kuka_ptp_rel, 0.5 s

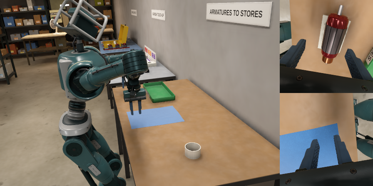R joints 122 45 -125 142 -86 66 0, 276 -165 96, 1 -1 -100, -100 0 -1, 30. L joints 38 70 -37 133 -92 102 144, 303 273 88, -10 -9 -99, 99 -3 -10, 79. Torso joints 419. Base. Camera 131 -1278 633, 14 92 -36, 98 -18 -6

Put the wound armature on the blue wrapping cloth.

L: PTP_REL {A1 -0.65, A2 -0.08, A3 -1.33, A4 1.86, A5 -6.92, A6 -0.66, A7 2.04}
